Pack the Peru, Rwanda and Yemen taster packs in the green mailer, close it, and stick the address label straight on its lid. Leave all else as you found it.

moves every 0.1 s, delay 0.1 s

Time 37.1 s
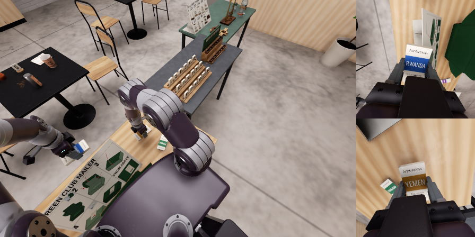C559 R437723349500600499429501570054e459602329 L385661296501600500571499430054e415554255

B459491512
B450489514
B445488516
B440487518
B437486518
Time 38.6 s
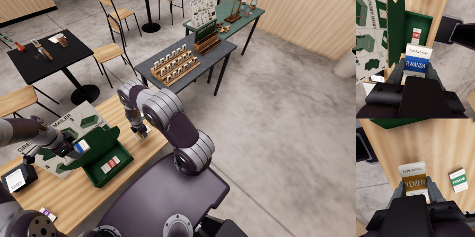C559 R436722350500600500429500570054e456602332 L384661297500600500571500430054e411554258

hold
hold
hold
hold
R503498498
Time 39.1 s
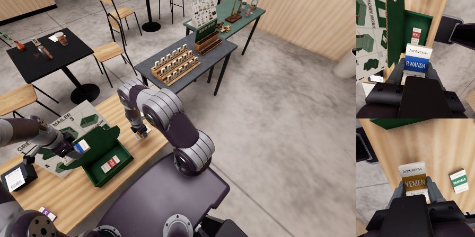C559 R437723349500600500429501570054e459602330 L385661296500600500571500430054e414554256

hold
hold
hold
hold
L502510500
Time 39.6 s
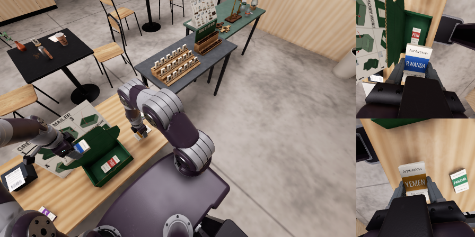C559 R437723350500600500429500570054e458602330 L385661296500600500571500430054e414554256

L503522501
L503535503
L503544505
L503549505
L503550505501501501500
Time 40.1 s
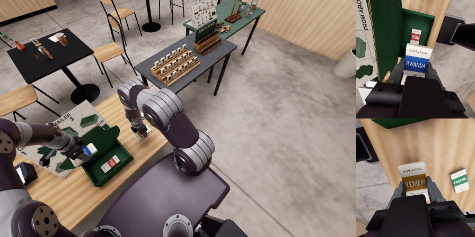C559 R437723350500600500429500570054e458602330 L386678298501600499571499430054e410563263

L504550505
L504549505
L504549505
L504550505
L503550505
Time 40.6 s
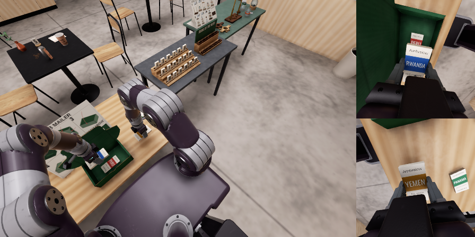C559 R437723350500600500429500570054e458602330 L387706301500600499571499429054e405584274

L503550504
L502549502
L501547501
L501538500
L501528499
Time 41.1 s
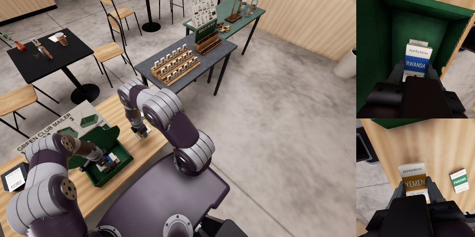C559 R437723349500600500429500570054e458602330 L388733303500600499571499429054e403609280

L500517499
L500510499
L500504499
R499499498 L501502499500501500518
R492499492
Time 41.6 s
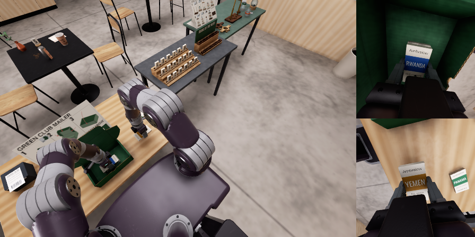C559 R437723349500600500429500570054e458602330 L388740303500600500571500429055e402618280

R484499484 L500497499
R474498475 L498487498
R466498468 L496475495
R463498465 L492462492
R462498465 L488453488
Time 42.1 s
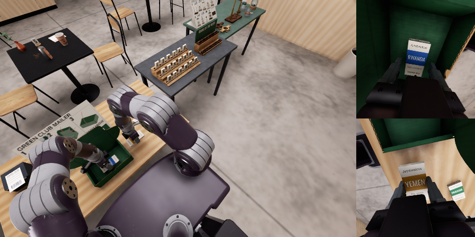C559 R424722338501600500429500570054e451602322 L387733302500600500570500429072e402613279

R462498465 L484450484
R461498465500500501500 L480452481500500500468
R461499465 L475456478
R461499465 L472459476
R462498465 L471460475
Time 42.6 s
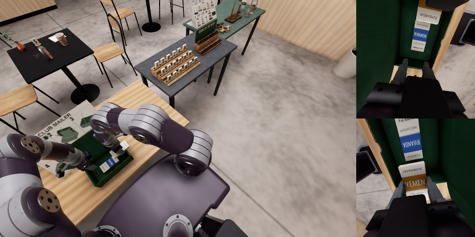C559 R403722319501600500429500570054e441607308 L376708293500600501570501429040e397589271

R464498467 L470460475
R471499473500500501500 L468462477
R478499480 L465464482
R489498490 L460474496
R497498498 L457485510
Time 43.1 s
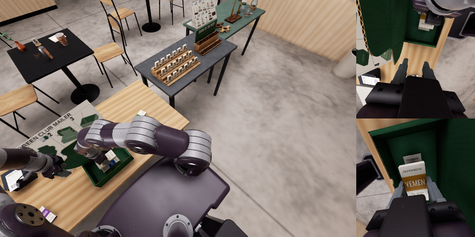C559 R388722305501600500429500570054e435614297 L360690282500600501570501429040e392575257

L465496517
L476502517
L489502511
L498500503
hold
